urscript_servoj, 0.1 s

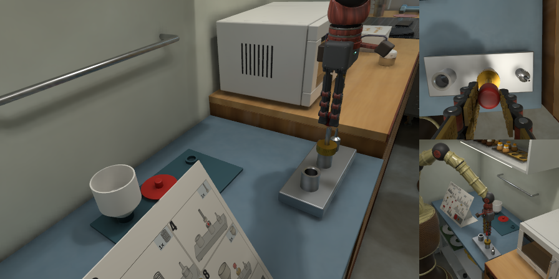R joints 63 21 33 84 0 43 -46, 301 -538 189, 0 -1 -100, -30 -95 1, 30. Torso joints 254. Base. Camera 339 135 524, 34 -78 -53, -93 -35 -8
servoj([1.1039, 0.3651, 0.5674, 1.4578, -0.0068, 0.7434, -0.7972])
rq_move(197)
set_torso([0.254])
set_base([0.000, 0.000, 0.0000])

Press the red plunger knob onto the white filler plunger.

rq_move(213)
